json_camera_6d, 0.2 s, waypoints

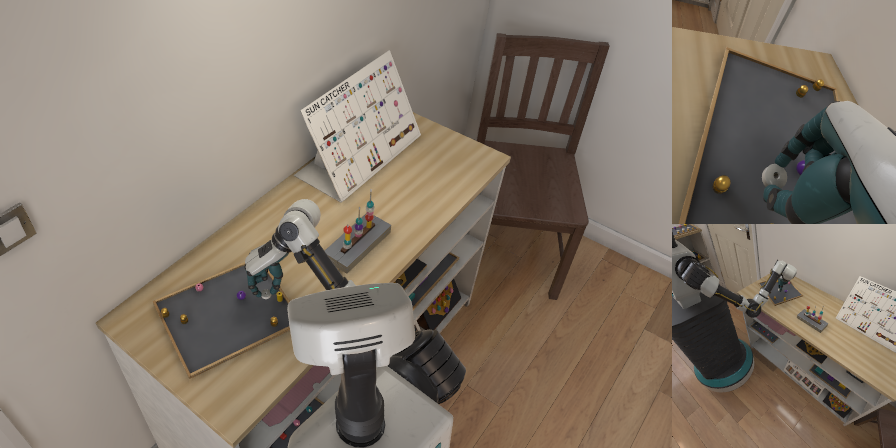R -171 162 1474, 2 78 62, -98 14 -14, 10, tips 15 29 124, 16 63 126, 7 45 63, -10 43 56, -22 42 51. Base. Camera 2063, 0 -70 -72
{"arm": {"position": [-0.171, 0.162, 1.474], "rotation": [0.202, 0.603, -0.771, -0.979, 0.142, -0.145], "gripper": 0.010, "thumb": [0.015, 0.029, 0.124], "index": [0.016, 0.063, 0.126], "middle": [0.007, 0.045, 0.063], "ring": [-0.010, 0.043, 0.056], "little": [-0.022, 0.042, 0.051]}, "base": [0.000, 0.000, 0.000]}

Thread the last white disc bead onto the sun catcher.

{"arm": {"position": [-0.130, 0.123, 1.493], "rotation": [0.134, 0.604, -0.786, -0.991, 0.092, -0.098], "gripper": 0.000, "thumb": [0.015, 0.039, 0.123], "index": [0.016, 0.054, 0.123], "middle": [0.007, 0.045, 0.063], "ring": [-0.010, 0.044, 0.055], "little": [-0.021, 0.042, 0.051]}, "base": [0.000, 0.000, 0.000]}
